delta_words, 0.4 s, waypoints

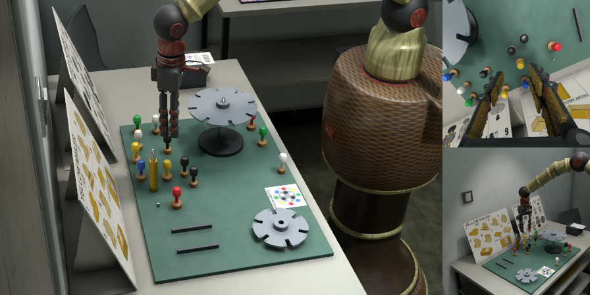R -84 959 1386, 1 100 1, -16 1 -99, 47. Base. Camera 1146, 3 60 80, 100 -4 0

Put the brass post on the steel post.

R left 46 down 6 near 57 ccw 7 B500500500
